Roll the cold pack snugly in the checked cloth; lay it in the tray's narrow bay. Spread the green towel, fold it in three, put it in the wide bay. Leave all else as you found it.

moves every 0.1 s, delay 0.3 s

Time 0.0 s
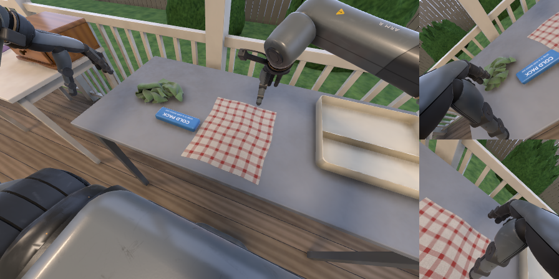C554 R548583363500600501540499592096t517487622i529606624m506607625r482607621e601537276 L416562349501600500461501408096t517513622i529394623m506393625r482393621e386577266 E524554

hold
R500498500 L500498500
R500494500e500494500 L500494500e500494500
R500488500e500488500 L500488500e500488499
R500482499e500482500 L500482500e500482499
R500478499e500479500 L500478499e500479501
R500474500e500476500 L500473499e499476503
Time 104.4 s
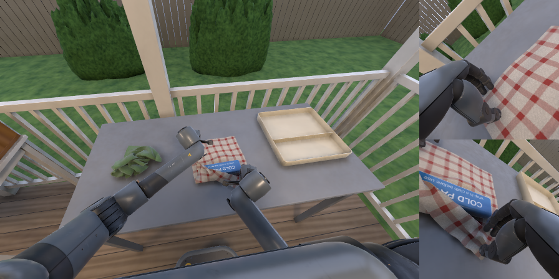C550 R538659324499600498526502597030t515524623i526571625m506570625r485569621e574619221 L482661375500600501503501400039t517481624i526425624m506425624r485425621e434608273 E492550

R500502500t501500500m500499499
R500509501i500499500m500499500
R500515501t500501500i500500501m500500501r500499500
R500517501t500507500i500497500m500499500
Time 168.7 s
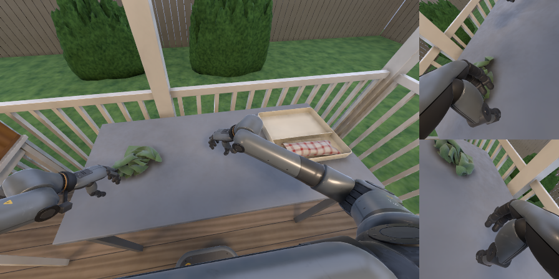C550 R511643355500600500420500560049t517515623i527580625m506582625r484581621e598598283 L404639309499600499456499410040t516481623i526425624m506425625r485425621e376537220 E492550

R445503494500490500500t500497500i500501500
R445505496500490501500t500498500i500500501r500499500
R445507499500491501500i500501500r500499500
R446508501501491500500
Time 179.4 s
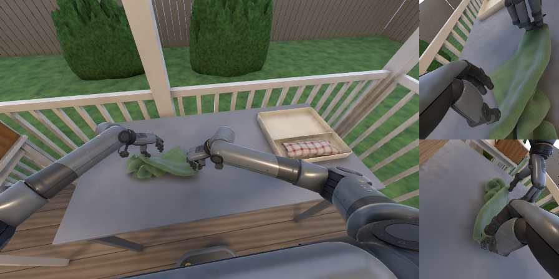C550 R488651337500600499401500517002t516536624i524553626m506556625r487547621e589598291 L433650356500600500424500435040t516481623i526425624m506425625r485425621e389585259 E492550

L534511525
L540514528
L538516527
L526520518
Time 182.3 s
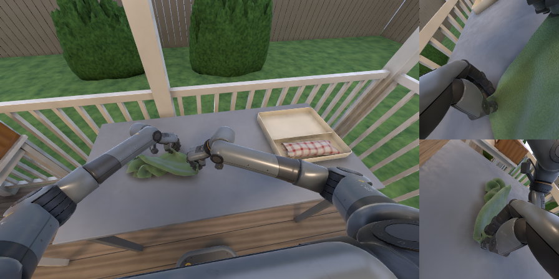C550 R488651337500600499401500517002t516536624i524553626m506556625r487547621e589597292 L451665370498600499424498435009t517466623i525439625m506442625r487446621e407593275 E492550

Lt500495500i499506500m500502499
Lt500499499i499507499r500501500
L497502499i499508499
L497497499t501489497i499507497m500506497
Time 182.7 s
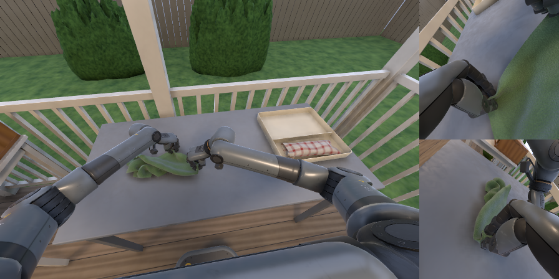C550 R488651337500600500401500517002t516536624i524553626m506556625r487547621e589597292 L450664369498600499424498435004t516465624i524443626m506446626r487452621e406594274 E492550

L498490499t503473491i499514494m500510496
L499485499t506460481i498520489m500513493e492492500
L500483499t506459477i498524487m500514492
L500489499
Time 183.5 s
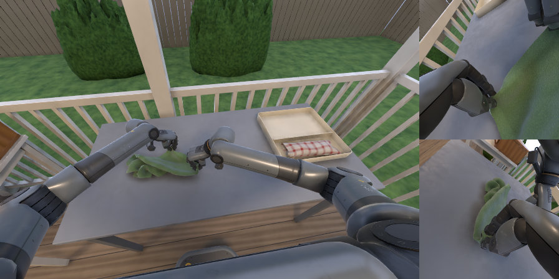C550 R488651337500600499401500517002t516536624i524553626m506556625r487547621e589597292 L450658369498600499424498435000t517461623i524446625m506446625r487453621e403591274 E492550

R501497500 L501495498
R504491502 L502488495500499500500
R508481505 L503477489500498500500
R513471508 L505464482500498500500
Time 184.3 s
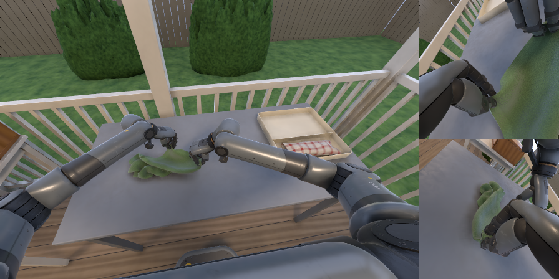C550 R492642340500600500401500517002t516536624i524553626m506556625r487547621e593594292 L452646363498600499426498433000t517460623i524445625m506446625r487453621e398589269 E492550

R515461508499501499500 L507452476498498499500
R514459505497500500500 L507451476497499499500
R513459501496499500500 L506451477497501499500
R512458498496498500500 L506451477496503498500
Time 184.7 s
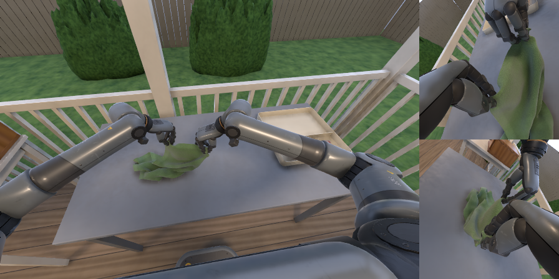C550 R499625344500600500402500518002t516536624i524553626m506556625r487547621e598586295 L456625353499600499428499431000t516460623i524445625m506446626r487453621e390583264 E492550

R510457496495498500500 L505452477494504498500
R508456493493498499500 L504451477493505498500
R507456489491497499500 L503451477492506497500
R506455485490497499500 L503451477491507497500
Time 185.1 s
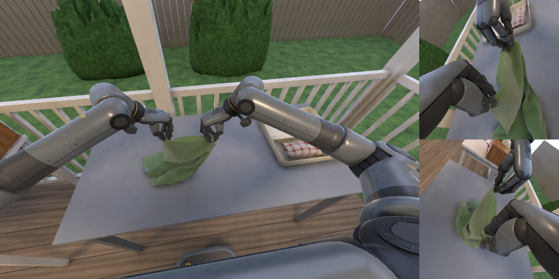C550 R504607344500600495401500516002t516536624i524553626m506556625r487547621e601578297 L459605343501600495426498432000t516460623i524445625m506446625r487453621e385575262 E492550

R505454483490497499500 L503451477489508497500
R504454482489497498500 L502451477488509497500e502478513
R505456478488497498500 L502453475488510497500
R505459472487497498500 L502456470488510497500
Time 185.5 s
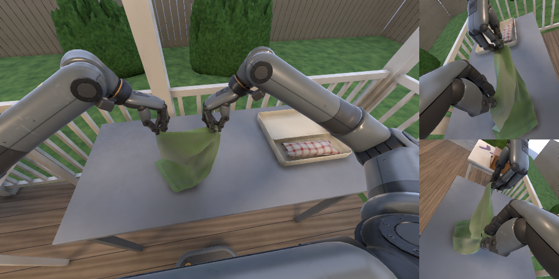C550 R507588338501598482401503512002t516536624i524553626m506556625r487547621e602571300 L461584333505599484421494440000t517460623i524445625m506446625r487453621e384567263 E492550

R506466466487498498500 L504463463487509496500t506462478
R507475459487498498500e509491495 L505472456487508496500
R509484452488499498500e514494489 L505481451488508495500
R509491449488500498500e517498485 L505488448488507495500
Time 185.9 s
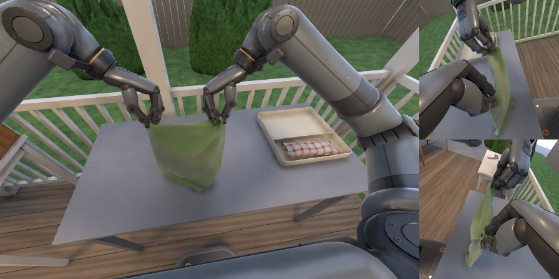C551 R509567324504593464400507506002t516536624i524553626m506556625r487547621e600563303 L464563318507593465412489454000t517460623i524445625m506446625r487453621e384558268 E492550

R508501454488500498500t507542477 L505498453488506495500
R507512464489500498500 L504510463489506495500
R504526484492500499500 L501524485492505496500
R500538508497500499500 L497535510497502498500
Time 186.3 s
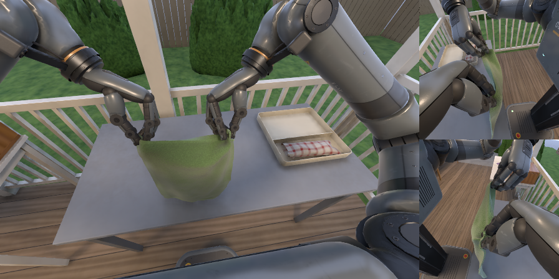C550 R512563304506586449400509503002t516537624i524553626m506557625r487547621e606562299 L467558297508586450408488464000t517460623i524444626m506447625r487453621e381559263 E492550

R498544525502501499500 L495541528502500499500
R496544532507501500500 L494542534507497500500
R496543533511502501500 L494541535511495502500
R496541533515502501500 L495539535514494503500
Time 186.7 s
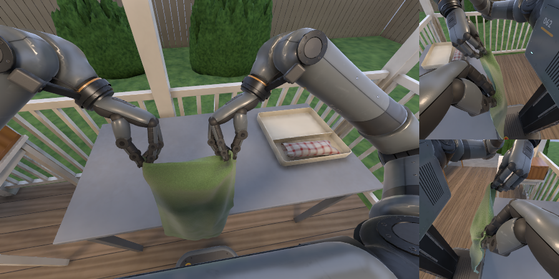C550 R512574302507583444401510502001t515537624i524553626m506557626r487547621e608566295 L467570296509583445406489467000t517460623i524444626m506447625r487453621e381564260 E492550

R497540533517502501500 L495538535516493503500
R496540534517502501500 L495538536516492503500
R496540535517502501500 L495538537516491504500
R495540535517503501500 L495538537516491504500
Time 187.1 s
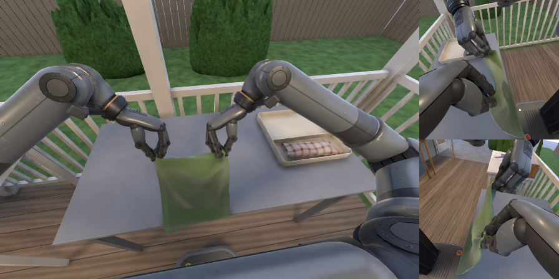C550 R510593318504592461400507506001t515537624i524553626m506557626r487547621e607573294 L464589313510592463410492457000t517460623i524444625m506446625r487453621e382571258 E492550

R495540535516503501500 L495538537515491504500
R495540535515502501500 L496539537514490504500
R495540536514502501500 L496539539513489504500
R495539536513502501500 L496539539511489503500
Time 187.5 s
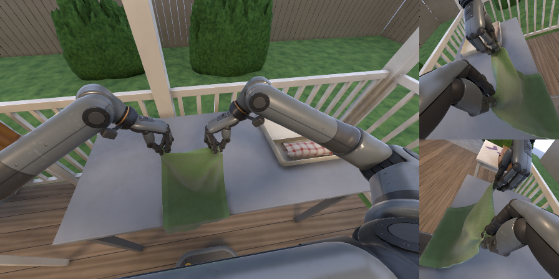C550 R508607331501598480401503510001t515537624i524553626m506557625r487547621e605577293 L462604327507598482416496445000t517460623i524445625m506446625r487453621e383575256 E492550

R495539536511502501500 L495540539510489503500
R495538536510502501500 L495540539509489502500
R494538537509502501500 L496539540509488501500
R494538537508501501500 L496539540508488500500
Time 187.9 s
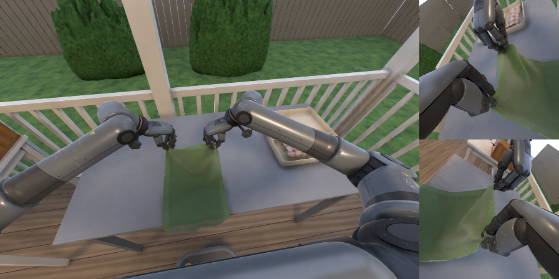C550 R506623347500600498401500513001t515537624i524553626m506557625r487547621e602583293 L459620343503600498426501433000t517460623i524445625m506446626r487453621e386582257 E492550

R494538537507501501500 L495540540507488500500
R494538538507501501500 L495540540506488500500
R494538537507501501500m500486493 L496540540506488500500
R495537537507501501500 L496539540507488500500
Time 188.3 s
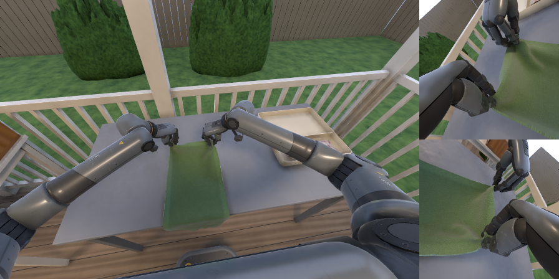C550 R503641365498599510401496515001t515537624i524553626m506556625r487547621e591590296 L456639362500599510440508420000t516459623i524445625m506446626r487453621e396593262 E492550

R495534533507501500500 L496536536507490501500
R495528529506501500500 L497531531506493501500
R496522523505501500500 L497524525505496501500
R497516517504501500500 L498518519
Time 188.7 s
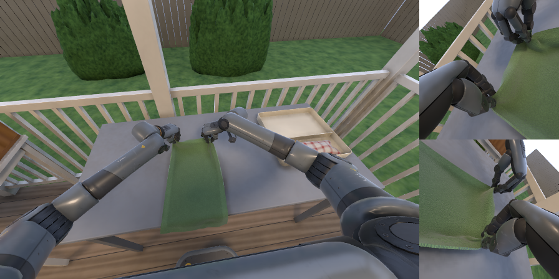C550 R501654379497598517401494516001t515537624i524553626m506556625r487547621e582593300 L454653377498599517452514413000t516459623i524445625m506446626r487453621e406600266 E492550

R499509510503500500500 L499511512502500500500
R500504504 L500505505502500500500
hold
L500500499
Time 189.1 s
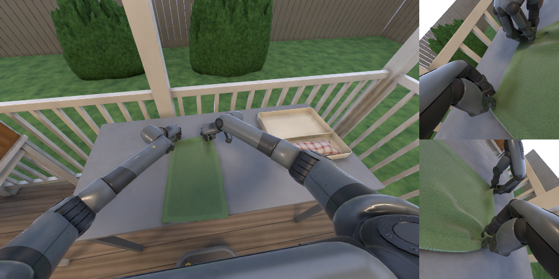C550 R500662388496597523402492516001t515537624i524553626m506556625r487547621e571594303 L453662387496597522456518412000t516459623i524445625m506446626r487453621e417602272 E492550

hold
hold
hold
R499501500
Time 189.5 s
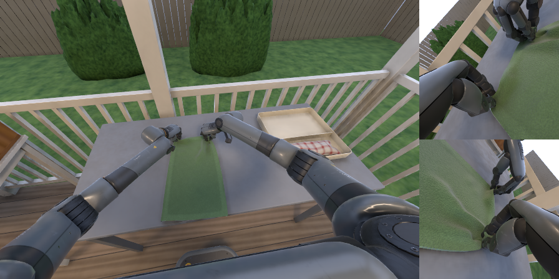C550 R500662389496597524402492516001t515537624i524553626m506556625r487547621e571594303 L453663387496597523456519412000t516459623i524445625m506446626r487453621e417603272 E492550

hold
hold
hold
R500501506499500500500 L499501502499500500500
R500503512497500501500 L499502504498500499500t507463479
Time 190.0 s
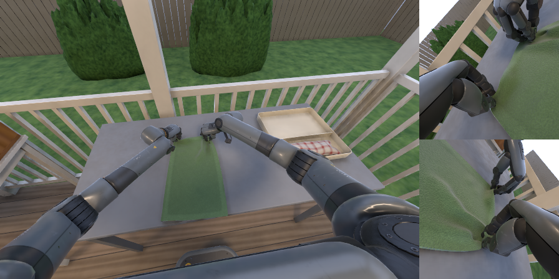C550 R499663389496597524402492516001t515537624i524553626m506556625r487547621e570594303 L453663387496597523456519412000t516459623i524445625m506446626r487453621e417603272 E492550

R500505513495500503500t506533485i498479491m500490495r500503500 L498505506497501497500t505471486i498519491m500511494r500498500
R501507510494499505500t503516495i499493497m500495498r499506500 L497508505497501496500t502488496i499508497m500504497r499494500
R502506505495499504500t502499499i501508500m500503499r499511500 L496505503t501505500i500497499m500496498r499489501
R504504502498500501500t503502499i501506500m500500499r500506500 L497502501t501503500i500500499m500499498r499493500
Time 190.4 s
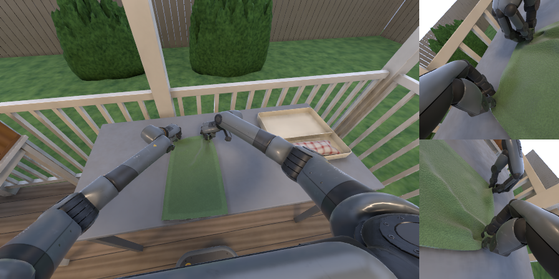C550 R499663392494598519402491517001t515537624i524553626m506556625r487548621e564592306 L452664388498598521456518412000t516460623i524445625m506445626r487452621e417601275 E492550

R505503501t504497499i501509498m500505499r499508500 L496501500500500500500t501508501i501495499m500494499r499492500
R504503500t503499500i500504498m500502500r500502500 L496501500i500497499m500496500r500496500
R504502500t502493500i501508497m500508500r499507500 L496501499t501513500i501491499m500492500r499492500
R504502500r500504500 L496502499t500509500i500497500m500498500r500497500
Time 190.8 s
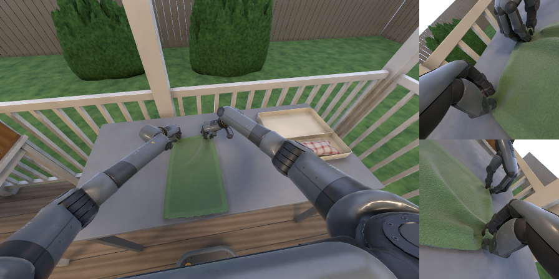C550 R500664394491598515402488516005t516536623i524558625m506557624r487556621e560590308 L451665389500598520456518412003t517462623i524443625m506443624r487443621e417600276 E492550

R505502500t501486500i501510499m500510500r499508500 L496502499t500514500i501494501m500494500r499493500
R505502501t500487500i500503502m500504500 L496501499t499512501
R506500501t500482500i500505502m500507500r499509500 L495500499t499517500i501491500m500491500r499491500
R508495499501500499500t500484501i500502502m500504501r499506500 L494496497500500501500t499511500i500496500m500497500r500497500
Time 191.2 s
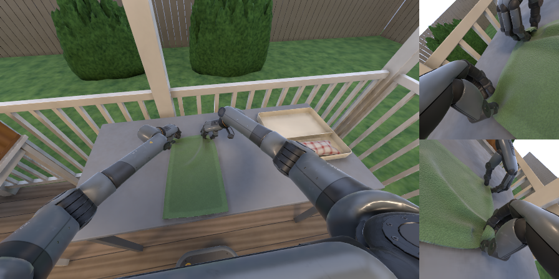C550 R501664394491598515402488516016t518533623i525566622m506565624r486563621e561591308 L450664389500598520456518412018t518470623i525436624m506436624r486436621e416600275 E492550

R510481495504500497500t500485500i500505500m500505500r499506500 L493482492501499502500t500513500i501494500m500494500r499494500
R509468486506501496500t499498501i500503500m500503500e550499489 L495468484502499503500
R508469469502500496500t499505501e551498485 L499468469500500502500t500498500
R507480454497500497500t499507501e545501480 L504479455496500501500t500493500r500499500
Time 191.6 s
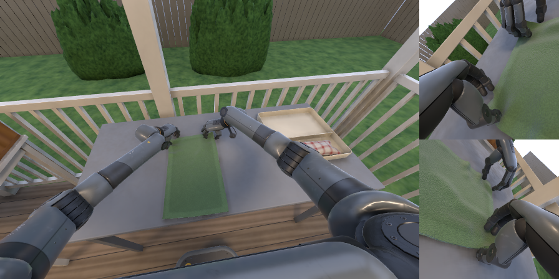C551 R505661393493598518402490516043t518513623i526573625m506573625r485573621e568591306 L447661387499598520456518412042t517486623i526428625m506428624r485428621e413600272 E492550

R507490449494500498500e538502478 L506489450493500500500t500492501e476499471
R507494448492499499500t500502500 L507494449492501499500
R507497448492499499500t500501500 L508497448491502499500
R506497448492499500500 L508498447492504499500
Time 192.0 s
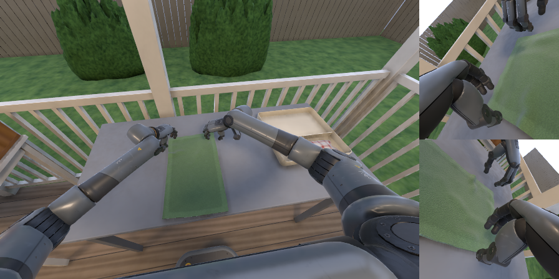C550 R508651377498599517402495517040t517517624i526574624m506575624r485575621e588591299 L448651371497599517456513411042t517484623i526425625m506425624r485425621e402600261 E492550

R506499447493498500500 L507499446493507499500
R505500448494496499500 L506501446494510499500
R504503449495495499500 L506503447495513499500
R504505452496495500500 L506505449495516499500
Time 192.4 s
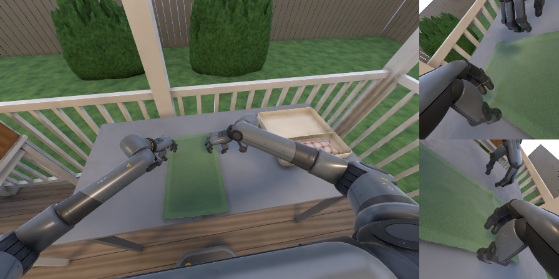C550 R511650357499600507401497516040t517518624i526574624m506575624r485575621e597591291 L451650351498600507453506412040t517482624i526425625m506425624r485425621e396599251 E492550

R503506456497494500500 L505507453496518500500
R503506460498494500500 L503507458498519500500
R502507465499494500500 L503508462499519500500
R501508467499494500500 L502508465499519499500
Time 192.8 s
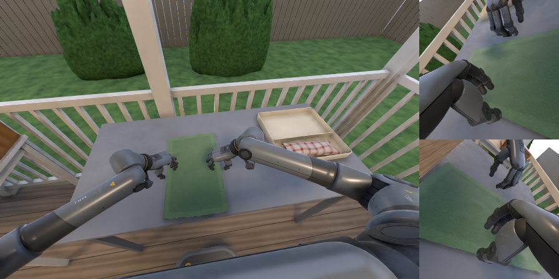C550 R513652335499600501400499509040t517518624i526574624m506575624r485575621e606590282 L454651329499600501436500423040t517482624i526425625m506425624r485425621e388594239 E492550

R501507469499494500500 L502508467499519499500
R502507469500494500500 L502508468500519500500
R502507469500494500500 L502507468500519500500
R501507468500494500500 L502507467500519499500
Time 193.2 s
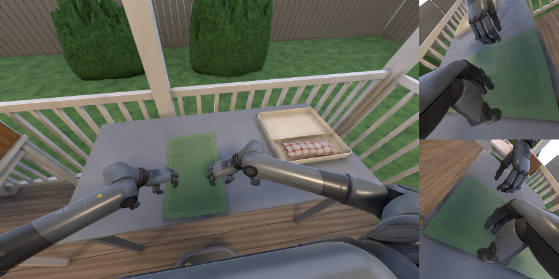C550 R514655320499600500400499500040t517518624i526574624m506575624r485575621e611589276 L455655313500600500417500444040t517482624i526425625m506425624r485425621e382585234 E492550

R501507469499495500500 L502507468500518499500
R502507472499495500500 L502506470499517500500
R501505479500496500500 L501504478499513500500
R500503485500497500500 L501503486499508500500
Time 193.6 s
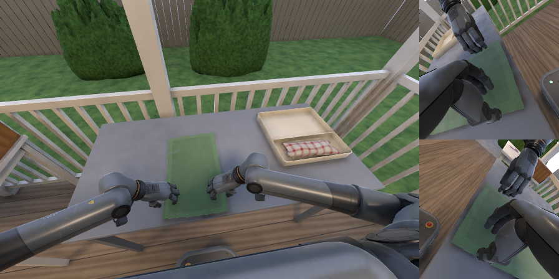C550 R514658306499600500400499491040t517518624i526574624m506575624r485575621e614589270 L457658299500600501405500469040t517482624i526425625m506425624r485425621e378577232 E492550

R500501493 L500502493500504500500
hold
hold
hold
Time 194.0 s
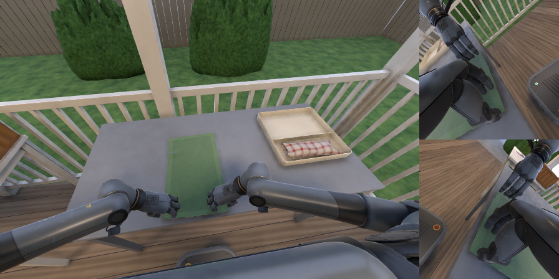C550 R515660298499600500401499486040t517518624i526574624m506575624r485575621e616588266 L457660290500600501401500486040t517482624i526425625m506425624r485425621e377574232 E492550

R503502501 L498502502
R506504502500501500500 L495505504500501500500
R508508503 L493510506
R508512504500501500500 L492513506500501500500
R505513502 L495513504
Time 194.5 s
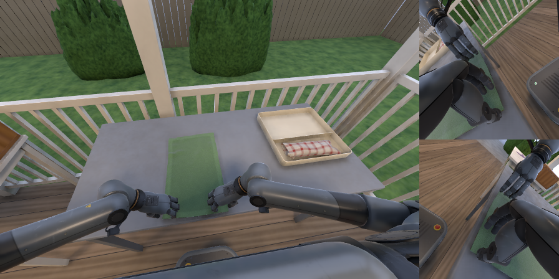C550 R516660298499600500401499486040t517518624i526574624m506575624r485575621e616588266 L456660291500600500401500486040t517482624i526425625m506425624r485425621e377574232 E492550

R501510500 L498510502
R500505500 L500506500
Lm500499501
R501504500
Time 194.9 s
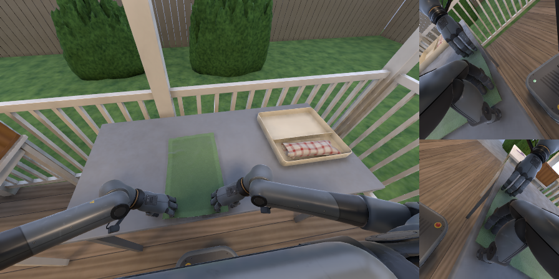C550 R518665299499600499401499488039t517518624i526574624m506574624r485575621e616588265 L454665293500600500401500487040t517482624i526425625m506425624r485425621e378576233 E492550

Ri500502501m500502501
Rt500503500i500499501m500499501r500497500 Lt500497499i500502500m500501501r500503500
R499504500500500500500t500505500i500496501m500496501r500495500 L500503500499500500500t500494500i500504501m500504501r500505500
R497504500500500501500t500505500i500495500 L502502501499500499500i500504500r500505500
R497505500499500501500t500505500i499495500m500495500r500495500 L502502501500500499500t500496500i500505500m500504500r500505500
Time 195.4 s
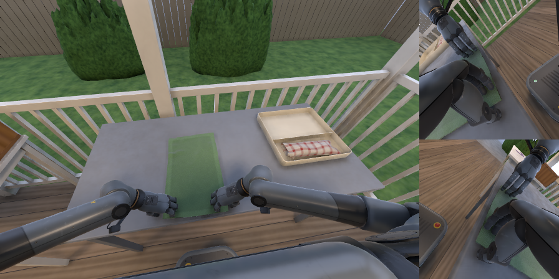C550 R518665299498600500401498488039t517518624i526574624m506574624r485575621e616588266 L454666293501600501401501487039t517482624i526426624m506426624r485425621e378577234 E492550

R498505500499500501500t500506500i499494500m500495500r500495500 L502502501500500499500t500495500i499506500m500504500r500505500
R497505500499500502500m500495500r500495500 L502502501500500498500m500504500r500505500
R497505500t500508499i499494500m500495500r500495500 L502503501500500498500t500495500i499505500m500504501r500505500
R497506499t500509499i499494500m500495500r500495500 L502503501t500495500i499506500m500504501r500505500
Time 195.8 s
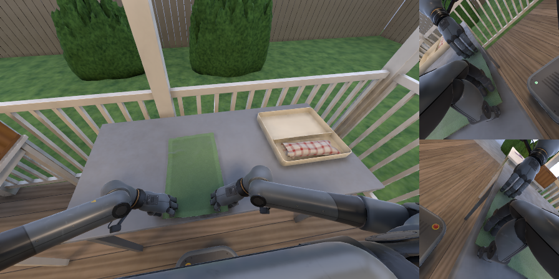C550 R517665299497600500401497487032t517520624i526569625m506569624r485570621e616589266 L455665293502600501401502487030t517477624i526431625m506431624r485431621e378577234 E492550

R496506499500500501500t500509499i499493499m500495500r500495500 L503503501t500494499i499506499m500505500r500505500
R496506499t500508499i499493499m500495500r500495500 L504503501t500493500i499507500m500506500r500505500
R497506500t501508500i499493500m500495500r500495500 L503503501t500493500i499506500m500505500r500505500
R497505500m500495500r500495500 L503503501i499506500m500505500r500505500
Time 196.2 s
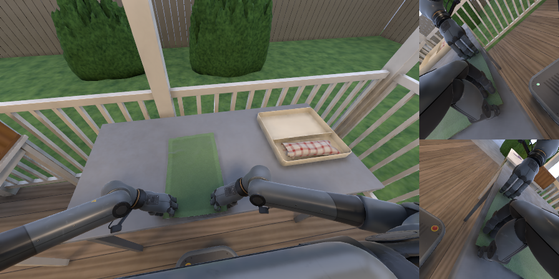C550 R516665299495600499401495487025t516522624i525563625m506564625r486563621e615589266 L456665294504600501401504488022t517474624i525436625m506435625r486437621e378577234 E492550

R497506500t501508499i499493499m500495500r500495500 L502503501t500492499i499507499m500505500r500505500
R497506500t501510499i499493499m500495500r500495500 L502503501t500492499i499507499m500505500r500505500
R498506500i499494499m500495500r500495500 L501503501t500493499i499507499m500505500r500505500
Rt500508500i500495499m500495500r500495500 Lt500494500i499506499m500505500r500506500
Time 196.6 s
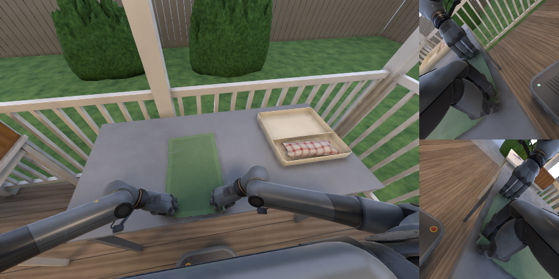C550 R514664299495600500401495487014t516526624i524556625m506557625r487557621e614590266 L458665294505600501401505488010t517469624i524443625m506442625r487443621e379579235 E492550

Rt500509499m500495500r500495500 Lt500494500m500505500
Rt500510499m500495500 Lt500494500m500500499
R501505500i500499499m500499499 L498502500t500493499i500501499m500501499
R501500500t502522493i499490496m500494497 L498498500t502482493i499510496m500506497
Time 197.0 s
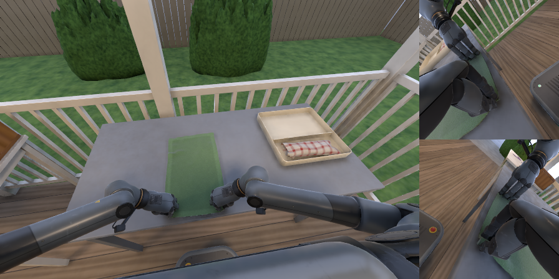C550 R513664299495600500401495487004t516530625i524551625m506552625r487551621e614591266 L459665294505600501401505488000t517462624i524449625m506447625r487449621e379579235 E492550

R501495500t505536484i498480491m500489494 L499492500t504469484i499518491m500511495
R501490500t507546475i498475486m500485492 L500488500t508460476i498526487m500513494
R500487500i498475487 L500487500t508462477m500512494
R500492499t508543476 L500492499t508464478
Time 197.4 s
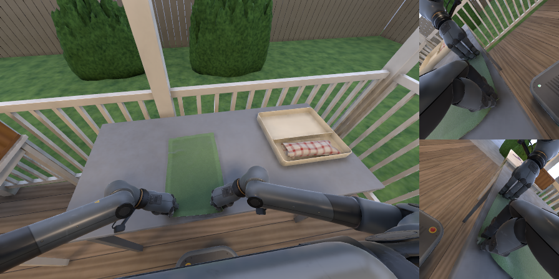C550 R513664298495600499401495487000t516533625i524550625m506551625r487547621e614591266 L459665293505600501401505488000t516458624i524449625m506448624r487452621e379579234 E492550

R500497500
Lt503503501i500496501m500501500r500496500
hold
Lt503496499i500501499m500502499
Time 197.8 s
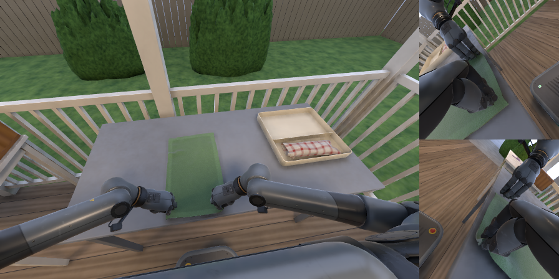C550 R513660298495600499401495488000t515536624i524549624m506550625r487547621e615589266 L459660293505600501401505488000t513455623i523453624m506448625r487452621e378576234 E492550

Lt503484494i499509496m500505497r500499500
Lt503484494
L500500500t503489496i500506498m500503499
Lt502493497i500504498m500502499
